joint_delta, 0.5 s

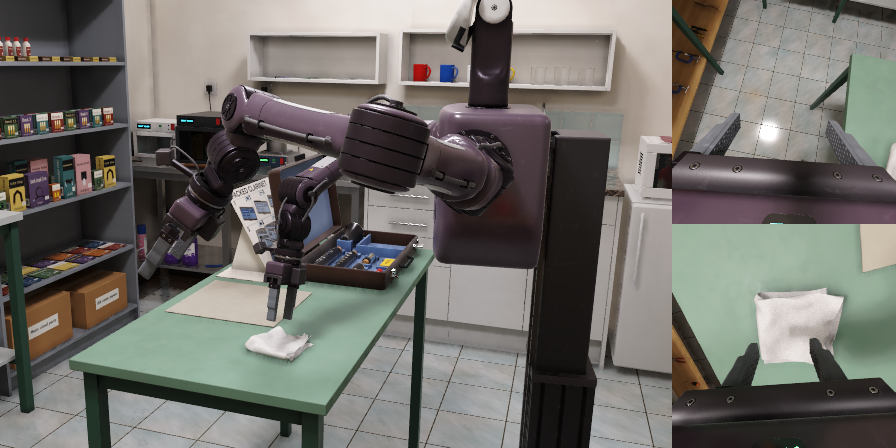R joints 91 44 -116 99 -50 1 -19, 488 -146 79, 8 25 -96, -28 -92 -26, 60. L joints 129 69 -117 116 -68 -9 -45, 550 308 335, 57 0 -82, 0 -100 0, 104. Torso joints 801. Base. Camera 75 1291 650, 19 -95 -23, -98 -20 2

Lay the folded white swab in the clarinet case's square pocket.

R532275503371346540612500 L501501501502499500501500 B500500500
